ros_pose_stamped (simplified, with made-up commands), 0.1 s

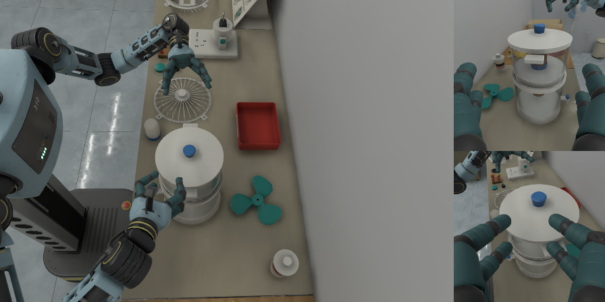R 438 -150 388, 21 88 -43, 97 -25 -3, 40, tips 19 -27 131, 19 29 131, -19 29 131, -19 -29 131. L 475 203 330, 19 -97 -15, -98 -18 -5, 112, tips 19 66 131, 19 -66 131, -19 -66 131, -19 66 131. Base. Camera 526 -454 1100, 7 49 -87, 100 -3 7
right_pose: {position: {x: 0.4384, y: -0.1499, z: 0.3884}, orientation: {x: -0.675, y: -0.511, z: -0.412, w: 0.336}}
right_gripper: {position: 0.0402}
right_thumb: {thumb_x: 0.0186, thumb_y: -0.0274, thumb_z: 0.1308}
right_index: {index_x: 0.0186, index_y: 0.0289, index_z: 0.1311}
right_middle: {middle_x: -0.0186, middle_y: 0.0289, middle_z: 0.1311}
right_ring: {ring_x: -0.0186, ring_y: -0.0289, ring_z: 0.1311}
left_pose: {position: {x: 0.4745, y: 0.2029, z: 0.3304}, orientation: {x: 0.572, y: -0.498, z: 0.513, w: 0.402}}
left_gripper: {position: 0.1117}
left_thumb: {thumb_x: 0.0186, thumb_y: 0.0661, thumb_z: 0.1310}
left_index: {index_x: 0.0186, index_y: -0.0662, index_z: 0.1310}
left_middle: {middle_x: -0.0186, middle_y: -0.0662, middle_z: 0.1310}
left_ring: {ring_x: -0.0186, ring_y: 0.0661, ring_z: 0.1310}
base: {forward: 0.0000, left: 0.0000, turn_left: 0.000}

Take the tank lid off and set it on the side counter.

right_pose: {position: {x: 0.4630, y: -0.0990, z: 0.4029}, orientation: {x: -0.701, y: -0.520, z: -0.390, w: 0.294}}
right_gripper: {position: 0.0392}
right_thumb: {thumb_x: 0.0186, thumb_y: -0.0294, thumb_z: 0.1308}
right_index: {index_x: 0.0186, index_y: 0.0300, index_z: 0.1311}
right_middle: {middle_x: -0.0186, middle_y: 0.0300, middle_z: 0.1311}
right_ring: {ring_x: -0.0186, ring_y: -0.0299, ring_z: 0.1311}
left_pose: {position: {x: 0.4747, y: 0.2029, z: 0.3305}, orientation: {x: 0.572, y: -0.499, z: 0.512, w: 0.402}}
